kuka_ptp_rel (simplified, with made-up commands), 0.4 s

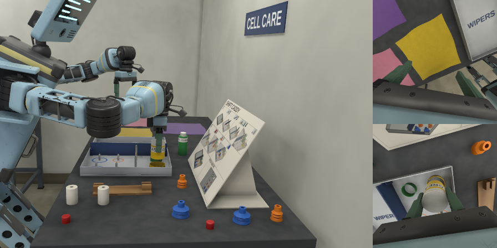R joints 107 46 -75 99 85 -99 61, 524 -250 95, -1 0 -100, -17 -99 0, 51. L joints 116 51 -67 108 -83 111 -172, 469 268 207, 0 -1 -100, -77 -64 1, 110. Torso joints 408. Base. Camera 251 -1420 462, 30 93 -22, 95 -30 5

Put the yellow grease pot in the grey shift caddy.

R: PTP_REL {A1 -1.24, A2 -0.14, A3 -0.43, A4 -0.14, A5 -1.08, A6 1.17, A7 -0.11}
R: GRIP(46.3)
L: PTP_REL {A1 -0.03, A2 0.02, A3 0.00, A4 -0.05, A5 -0.03, A6 -0.02, A7 -0.08}
